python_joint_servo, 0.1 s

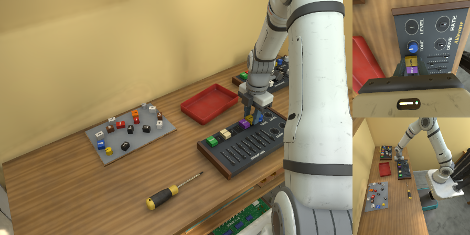R joints 38 40 108 0 32 53, 466 -314 905, 0 0 -100, -100 1 0, 31. Torso joints 567. Base. Camera 3 267 1541, 65 -38 -66, -55 -83 -6
arm.servo_j([0.659, 0.690, 1.892, 0.004, 0.555, 0.919])
arm.gripper.move(0.031)
torso.move(0.567)
base.move(0.000, 0.000, 0.000)

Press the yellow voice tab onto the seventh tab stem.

arm.servo_j([0.659, 0.717, 1.888, 0.004, 0.532, 0.919])
arm.gripper.move(0.000)
